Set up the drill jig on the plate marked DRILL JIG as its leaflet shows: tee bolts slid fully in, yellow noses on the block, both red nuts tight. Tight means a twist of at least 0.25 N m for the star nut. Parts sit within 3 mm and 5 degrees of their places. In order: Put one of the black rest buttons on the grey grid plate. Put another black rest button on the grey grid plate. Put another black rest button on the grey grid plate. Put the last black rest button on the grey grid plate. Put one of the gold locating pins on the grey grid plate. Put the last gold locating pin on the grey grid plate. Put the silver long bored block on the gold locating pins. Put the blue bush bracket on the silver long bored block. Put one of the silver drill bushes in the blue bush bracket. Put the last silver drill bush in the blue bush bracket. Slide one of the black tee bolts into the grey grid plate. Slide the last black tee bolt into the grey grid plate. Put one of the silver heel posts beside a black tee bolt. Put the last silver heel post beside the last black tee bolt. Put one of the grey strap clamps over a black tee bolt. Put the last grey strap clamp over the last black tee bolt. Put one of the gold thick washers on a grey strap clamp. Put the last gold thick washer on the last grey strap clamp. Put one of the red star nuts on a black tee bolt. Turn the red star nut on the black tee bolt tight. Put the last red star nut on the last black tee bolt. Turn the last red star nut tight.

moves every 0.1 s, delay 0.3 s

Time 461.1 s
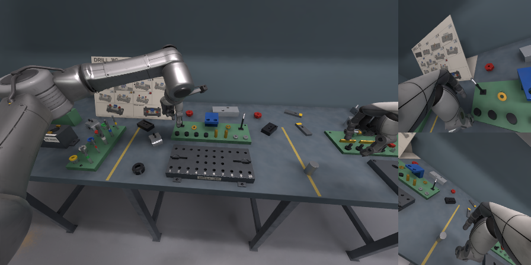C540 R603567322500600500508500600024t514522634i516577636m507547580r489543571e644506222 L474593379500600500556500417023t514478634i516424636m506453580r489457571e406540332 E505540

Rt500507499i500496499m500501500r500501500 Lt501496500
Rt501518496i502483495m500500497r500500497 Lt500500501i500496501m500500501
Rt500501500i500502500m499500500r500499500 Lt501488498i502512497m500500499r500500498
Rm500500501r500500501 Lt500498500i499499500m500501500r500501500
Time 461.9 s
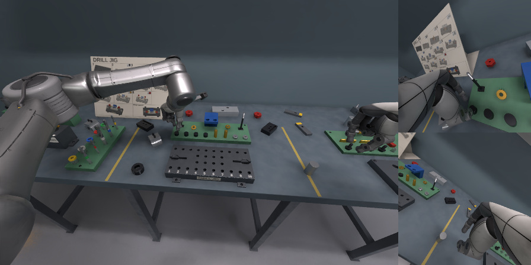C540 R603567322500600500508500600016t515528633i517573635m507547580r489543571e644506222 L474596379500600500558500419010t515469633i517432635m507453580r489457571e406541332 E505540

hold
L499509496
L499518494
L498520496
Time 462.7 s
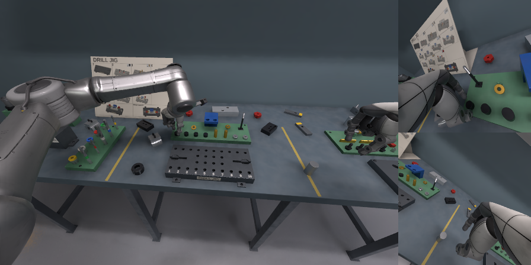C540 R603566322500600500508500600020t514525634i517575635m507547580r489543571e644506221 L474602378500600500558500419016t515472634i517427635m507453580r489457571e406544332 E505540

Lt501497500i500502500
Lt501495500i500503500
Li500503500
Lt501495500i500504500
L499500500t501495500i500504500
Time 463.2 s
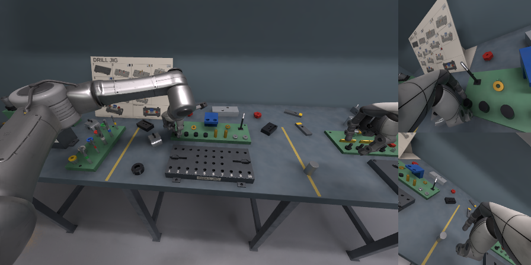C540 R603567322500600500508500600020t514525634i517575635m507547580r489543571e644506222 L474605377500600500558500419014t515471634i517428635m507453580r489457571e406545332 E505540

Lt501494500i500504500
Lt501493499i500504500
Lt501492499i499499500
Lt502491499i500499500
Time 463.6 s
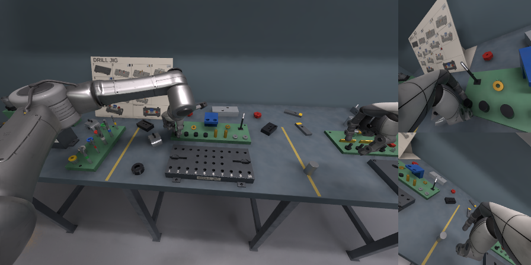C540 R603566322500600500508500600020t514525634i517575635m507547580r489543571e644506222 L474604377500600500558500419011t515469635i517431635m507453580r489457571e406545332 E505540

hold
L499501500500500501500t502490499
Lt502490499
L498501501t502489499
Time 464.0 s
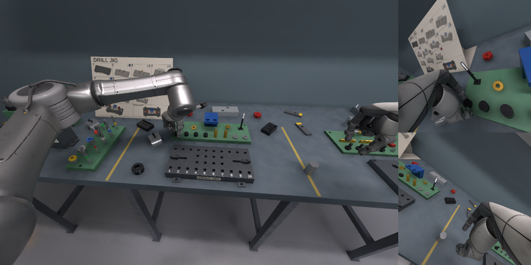C540 R603566322500600500508500600020t514525634i517575635m507547580r489543571e644506222 L474604377500600500558500419010t515468636i517431636m507453580r489457571e405545332 E505540

Lt502488499
Lt502487498
Lt501491497i500507498m500500499
Lt501486495i501512497m500500497r500500497
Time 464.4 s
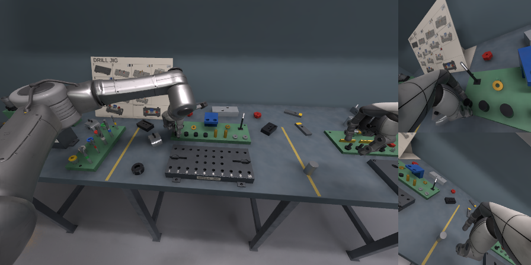C540 R603567322500600500508500600020t514525634i517575635m507547580r489543571e644506222 L474604378500600499558500419005t516463636i517430636m507453580r489457571e406545332 E505540

Lt502483494i502515496m500500496
Lt502483494r500500497
Lt502483494m500500497r500500497
Lt501483494m500500497r500500497
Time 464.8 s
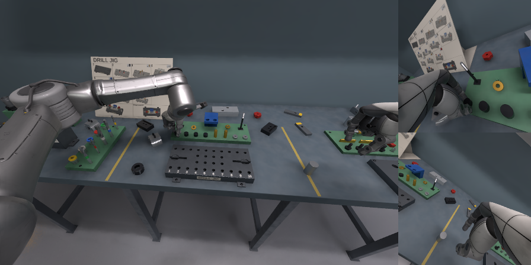C540 R603567322500600500508500600020t514525634i517575635m507547580r489543571e644506222 L474604378500600499558500419004t516462636i516432635m507453579r489457570e406545332 E505540

Lt501483495m500500497r500500497
Lt501483495m500500497r500499497
L499498500t501483495m500500497r500499497
L499494500t501483495m500500497r500499497
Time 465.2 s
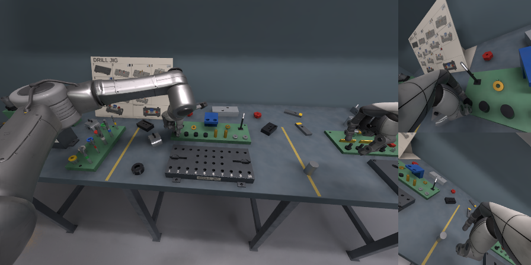C540 R603567322500600500508500600020t514525634i517575635m507547580r489543571e644506222 L474604378500600500558500419004t516462635i516432635m507452574r489457565e406545332 E505540

L499488499t501485495i502511496m500500497
L499481499t501484495i502513496m500500497r500499498
L503478493500498500500t501483495m500499497e506479501
L511479482500495500500t500488496i501510497r500498499e515469503
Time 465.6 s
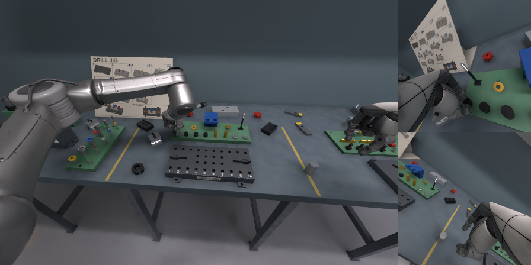C540 R603566322500600500508500600020t514525634i517575635m507547580r489543571e644506222 L474603377499600500558500419004t516462635i517432636m507452571r489456562e406545332 E505540

L519483471501492500500t500490497i501509498e525467505
L525489464500489500500t500489496i501511497e531465505
L527495461500488500500t500487496i502512497e539467505
L528498460500488500500t500486496i502514496e543468503
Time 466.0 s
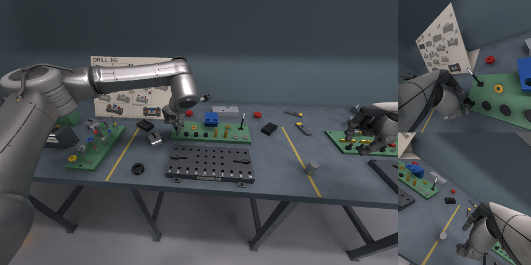C540 R603567322500600500508500600020t514525634i517575635m507547580r489543571e644506221 L478594371500600501563501423004t516461635i516431635m507451568r489454560e411533333 E505540

R499499499 L528500459499488500500t500485495i502515495e546469501
L527501460499488500500t500485495e548469498
L523503465499490500500t500485495e545472495
L516507475499493500500t500485495i502514496e534481495
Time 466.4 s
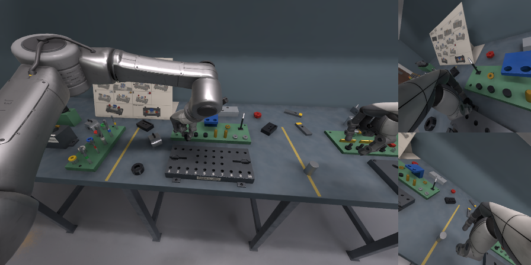C540 R603566322500600500508500600020t514525634i517575635m507547580r489543571e643506221 L489593357500600502574501433004t517461635i516431636m507451568r489454560e423522334 E505540

L509507485t500485495e521491497
Lt500485495
L499500497t500485495
Lt500489497i502510497
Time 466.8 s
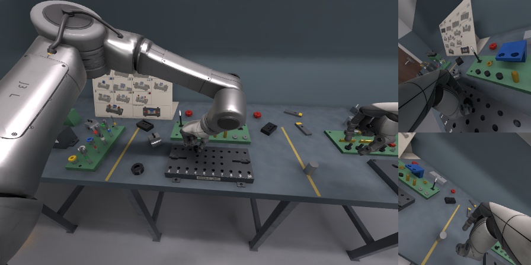C540 R602567322500600500508500600020t514525634i517575635m507547580r489543571e643506222 L497596345500600501582501443004t516461635i516432635m507451568r489454560e440511333 E505540

Lt499493498i501507498m500500501
Lt499493498i501508498m500500502r500501501
Lt499492498r500501502
L499499499t499492498m500501502
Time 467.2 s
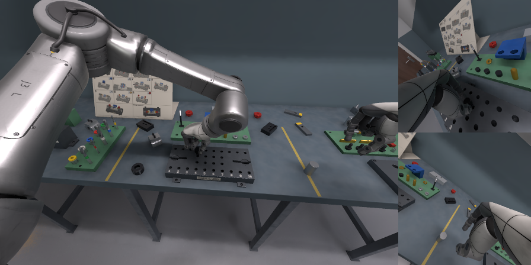C540 R602567322500600500508500600020t514525634i517575635m507547580r489543571e644506222 L498596344500600501582501443004t516462635i517431635m507451568r489454560e443510332 E505540

Lt499492498r500500502
Lt499492497m500500502
Lt499491497
Lt499492498
Lt499492498
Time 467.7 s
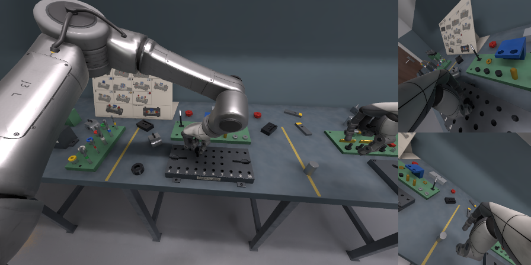C540 R602567322500600500508500600020t514525634i517575635m507547580r489543571e644506222 L498596344500600500582500443004t516462635i516431635m507453570r489454563e442510332 E505540

L499501498t499492498
L499503498t499491498
L499503498t499491498
L499503499t499491498
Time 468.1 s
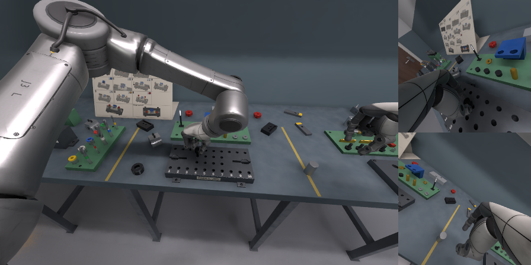C540 R602567322500600500508500600020t514525634i517575635m507547580r489543571e644506222 L498596344500600500582500443004t516462635i516431635m507452571r489454563e443510332 E505540

L499502499t499492497
L499502499t499492497
L499501499t499492497
L499501499t499492498
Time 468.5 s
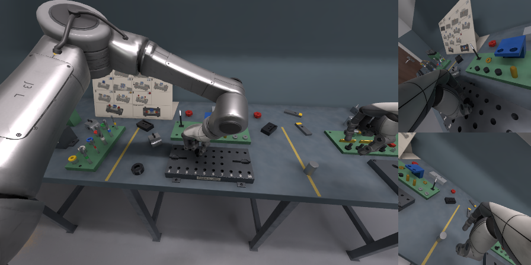C540 R602567322500600500508500600020t514525634i517575635m507547580r489543571e644506222 L498598343500600500582501443004t516462636i516431635m507452571r489454563e443511333 E505540

L499502499501499500500t499492498
L499504499t499492498
L499504499501500500500t499492498
L499504498t499492498
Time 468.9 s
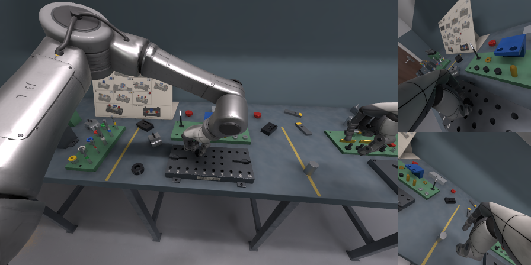C540 R602567322500600500508500600020t514525634i517575635m507547580r489543571e644506222 L498598343500600501582501443004t516462635i516431635m507452571r489454563e443511333 E505540

L499504498501500500500t499491498
L499504499t499491498
L499502499501500500500t499492498
L499499499500500500500t499491497i502510498
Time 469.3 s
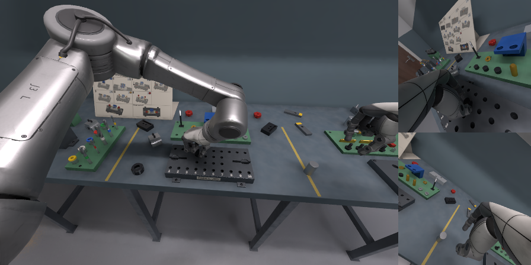C540 R602567322500600500508500600020t514525634i517575635m507547580r489543571e644506222 L498601343499600502583501444004t516462635i516431635m507452571r489454563e444513333 E505540

Lt499490497i502510497m500500499r500500499
Lt499490497
Lt498490497m500500498r500500498
Lt499490497
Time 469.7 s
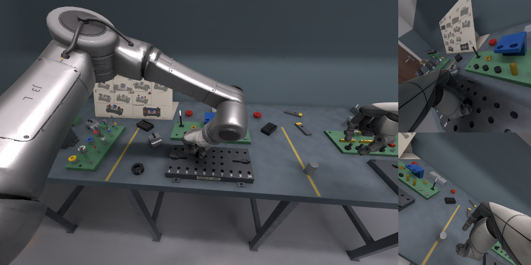C540 R602567322500600500508500600020t514525634i517575635m507547580r489543571e644506222 L498601343499600502583502444004t516462635i517431636m507452571r489454563e444513333 E505540

Lt498490497
Lt499492497i501508498
Lt499497499i500503499
Lt500501500i500499500
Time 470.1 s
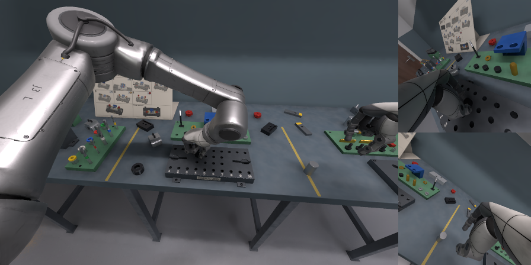C540 R602567322500600500508500600020t514525634i517575635m507547580r489543571e644506222 L498601343499600502583502444004t516462635i517431635m507452569r489454561e444513333 E505540

hold
Li500499500
Lt500501500i500499500
Lt499503500i500498500
Lt499508499i500494500m500501503r500501503
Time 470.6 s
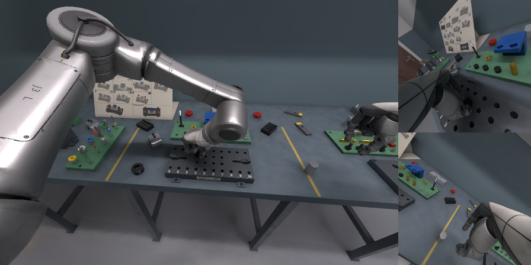C540 R602567322500600500508500600020t514525634i517575635m507547580r489543571e644506222 L498601343499600502583502444006t516463635i517430635m507452569r489454561e444513333 E505540

Lt499508499m500501506r500501506
Li499497500m500501508r500501506
Lt500502500m499500507r500501506
Li500502500r500501504
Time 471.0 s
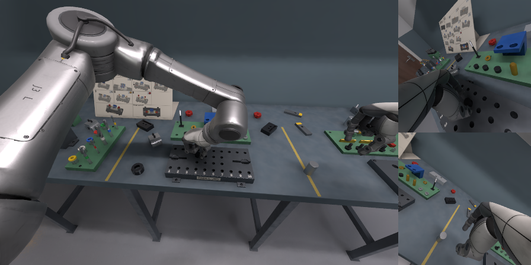C540 R602567322500600500508500600020t514525634i517575635m507547580r489543571e644506222 L498601343499600502583502444013t515468635i517426635m507453571r489455563e444513333 E505540

Li500503500r500501503
Lm500500502
Li500503500r500500501
L499494499
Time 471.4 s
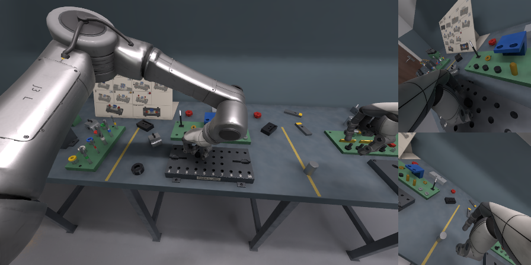C540 R602567322500600500508500600020t514525634i517575635m507547580r489543571e644506222 L498601343499600502583502444017t515472635i516425635m506453579r489457570e444513333 E505540

L499487501501501500500
L498485513500502500500
L497488527500504500500i499500500
L496491539499506500500
L495492545499507499500
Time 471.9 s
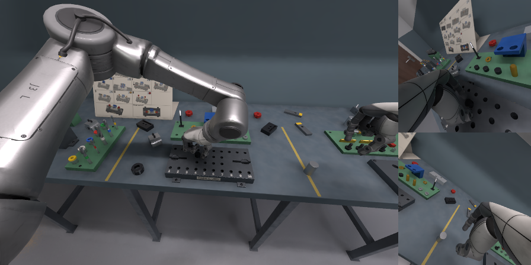C540 R602567322500600500508500600020t514525634i517575635m507547580r489543571e643506222 L498598344499600503582502443015t515472635i517427635m507454580r489457571e443511332 E505540

L495493547500508499500
L495494545500508499500
L496498537500506500500
L496502527501504500500
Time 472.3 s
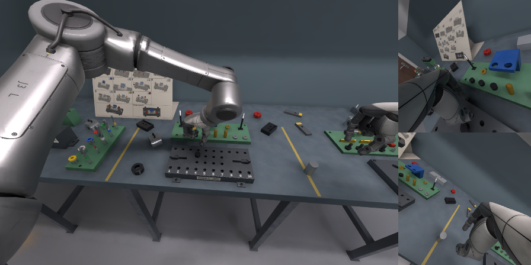C540 R602567322500600500508500600020t514525634i517575635m507547580r489543571e644506222 L497595358499600501578501437015t515472635i516427636m507453580r489457571e439510332 E505540

L498503514
L499501504501501499500
L499499500
hold
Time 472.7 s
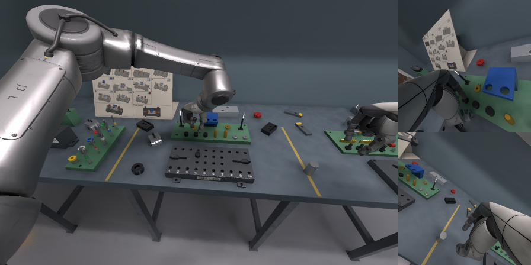C540 R602567322500600500508500600020t514525634i517575635m507547580r489543571e644506222 L495594375499600500572500430015t515472635i516427636m507453580r489457571e437512333 E505540

hold
hold
L499506499
L499513499
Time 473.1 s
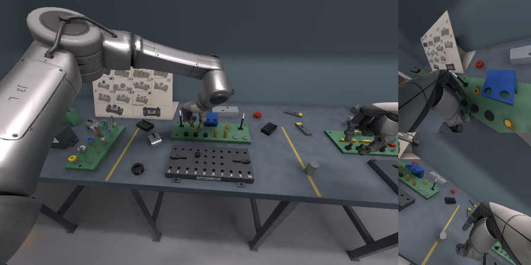C540 R602567322500600500508500600020t514525634i517575635m507547580r489543571e643506222 L495595376500600500571500430015t515472635i516427636m507453580r489457571e437513333 E505540

L499518499
L499518499
L499515498
L499511498
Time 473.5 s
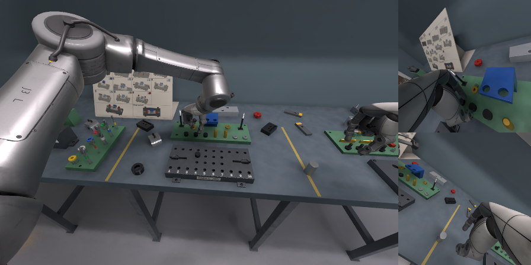C540 R602567322500600500508500600020t514525634i517575635m507547580r489543571e644506222 L495598376500600501571500430015t515472635i516427636m507453580r489457571e437514334 E505540

hold
L499501499
hold
Lt501495500i501504500
